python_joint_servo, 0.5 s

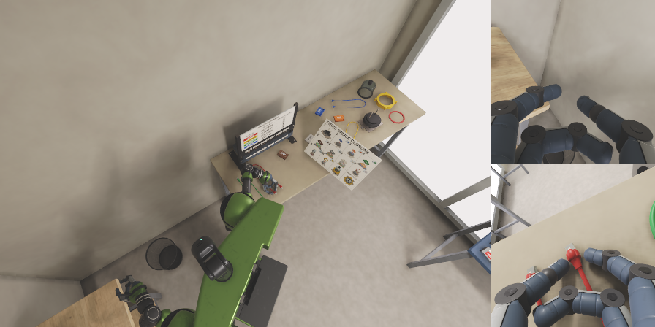R joints 68 11 66 -70 -93 -118, 51 -610 863, -66 28 -69, 64 70 -33, 0, tips 0 -13 146, 12 21 146, -12 -22 97. L joints 17 -18 144 57 -63 74, 509 240 1205, 92 10 -39, 22 -94 27, 0, tips 0 13 145, 12 -21 147, -12 21 97. Torso joints 728. Base. Camera -102 15 2552, 22 -39 -89, -91 -40 -5
right.servo_j([1.183, 0.192, 1.150, -1.223, -1.626, -2.051])
right.gripper.move(0.000)
right.move_thumb(0.000, -0.013, 0.146)
right.move_index(0.012, 0.021, 0.146)
right.move_middle(-0.012, -0.022, 0.097)
left.servo_j([0.301, -0.319, 2.519, 1.003, -1.101, 1.297])
left.gripper.move(0.000)
left.move_thumb(0.000, 0.013, 0.145)
left.move_index(0.012, -0.021, 0.147)
left.move_middle(-0.012, 0.021, 0.097)
torso.move(0.728)
base.move(0.000, 0.000, 0.000)

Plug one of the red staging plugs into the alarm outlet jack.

right.servo_j([1.188, 0.194, 1.136, -1.223, -1.617, -2.040])
right.move_thumb(0.000, -0.012, 0.145)
right.move_index(0.012, 0.027, 0.150)
left.servo_j([0.298, -0.319, 2.520, 1.001, -1.100, 1.298])
left.move_index(0.012, -0.022, 0.147)
left.move_middle(-0.012, 0.022, 0.097)
